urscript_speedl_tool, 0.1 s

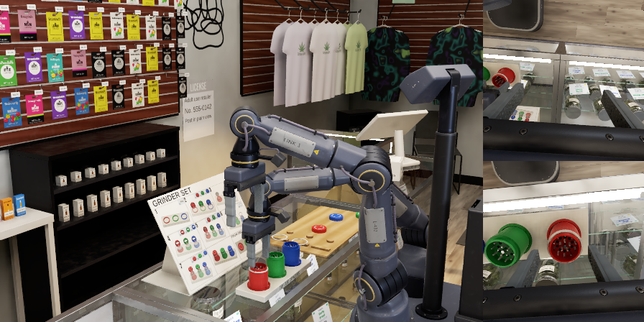R 48 640 1479, 0 100 0, -55 0 -84, 68. L 8 424 1239, 0 100 0, -55 0 -83, 110. Base. Camera 748, 0 23 97, 100 0 0

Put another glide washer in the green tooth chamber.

speedl(in_tool([-0.028, -0.183, -0.028, 0.00, 0.00, 0.00]), a=5) # right
rq_move(98) # right
speedl(in_tool([0.000, 0.000, 0.000, 0.00, 0.00, 0.00]), a=5) # left
rq_move(0) # left
set_base([0.000, 0.000, 0.00])
